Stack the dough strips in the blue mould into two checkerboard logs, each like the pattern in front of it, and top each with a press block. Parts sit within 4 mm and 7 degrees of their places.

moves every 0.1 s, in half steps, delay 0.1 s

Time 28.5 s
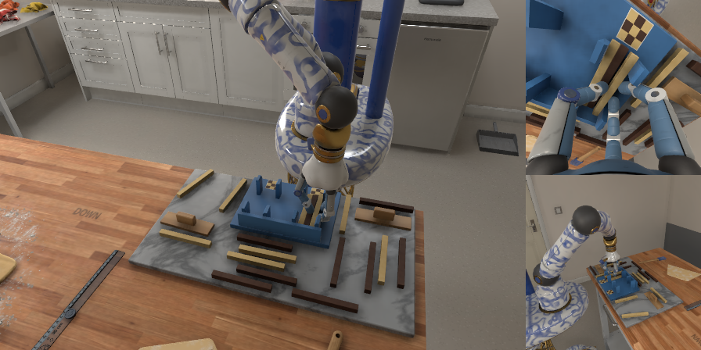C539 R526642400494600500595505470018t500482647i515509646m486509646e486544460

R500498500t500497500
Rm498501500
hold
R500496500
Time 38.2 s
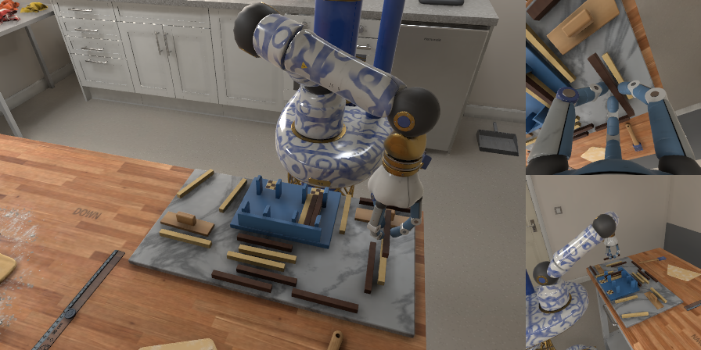C539 R552632378501600497522497402016t500483646i514508646m487507646e494556436

R410500562501500498500e430494582
R413500563501500498500e437496586
R413500563501498498500e442500591
R414500561501498498500e448506589
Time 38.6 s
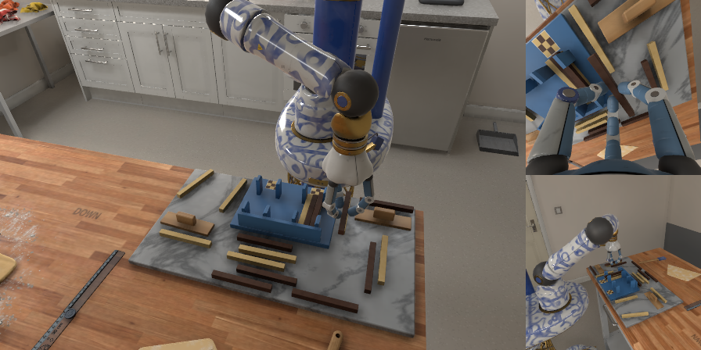C539 R533631391503600497522497402016t500483646i514508646m487507646e479554454

R430500551e459508576
R450500537
R474502519502500500500
R491500506
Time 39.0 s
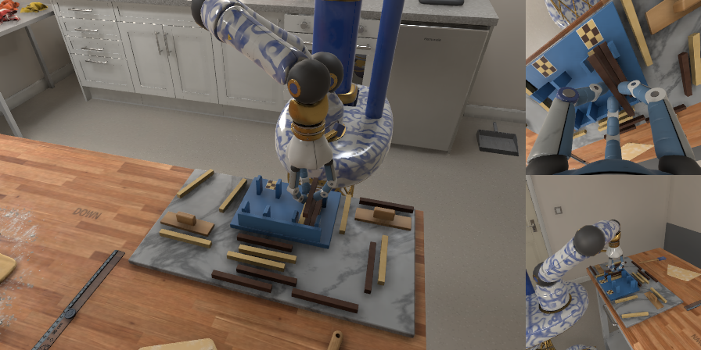C539 R518631402504600497522496403016t500483646i514508646m487507646e470555470

R498500500
hold
hold
R500508498502502500500
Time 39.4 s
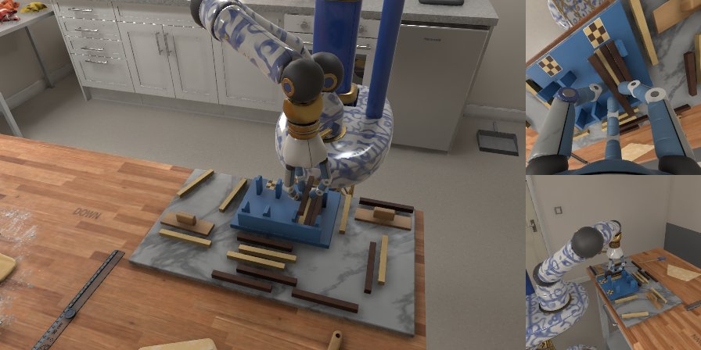C539 R517631403505600498522497403016t500483646i514508646m487507646e470556472

R499516496504504499500
R500518498
R500518500
R500522500
